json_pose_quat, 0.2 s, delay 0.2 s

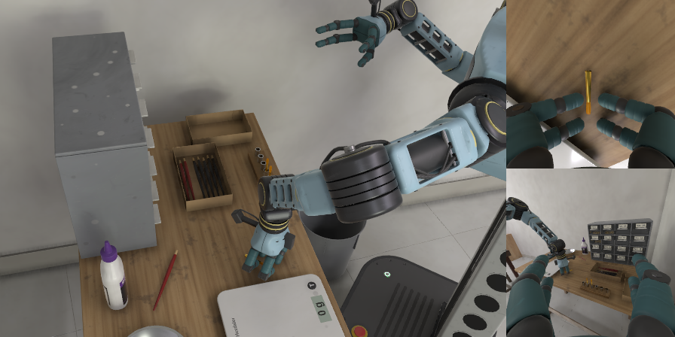R 419 -71 291, 32 95 -7, 94 -32 -10, 112, tips 19 -66 131, 19 66 131, -19 66 131, -19 -66 131. L 350 381 -7, 0 7 -100, 2 -100 -7, 16, tips 19 16 109, 19 -16 109, -19 -16 109, -19 16 109. Camera 74 1037 957, 32 -65 -69, -87 -49 6
{"right": {"position": [0.419, -0.071, 0.291], "rotation": [0.424, -0.614, -0.398, -0.533], "gripper": 0.112, "thumb": [0.019, -0.066, 0.131], "index": [0.019, 0.066, 0.131], "middle": [-0.019, 0.066, 0.131], "ring": [-0.019, -0.066, 0.131]}, "left": {"position": [0.350, 0.381, -0.007], "rotation": [0.035, -0.999, -0.010, -0.001], "gripper": 0.016, "thumb": [0.019, 0.016, 0.109], "index": [0.019, -0.016, 0.109], "middle": [-0.019, -0.016, 0.109], "ring": [-0.019, 0.016, 0.109]}}

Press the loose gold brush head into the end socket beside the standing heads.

{"left": {"position": [0.349, 0.382, -0.007], "gripper": 0.006, "thumb": [0.019, 0.011, 0.109], "index": [0.019, -0.011, 0.109], "middle": [-0.019, -0.011, 0.109], "ring": [-0.019, 0.011, 0.109]}}
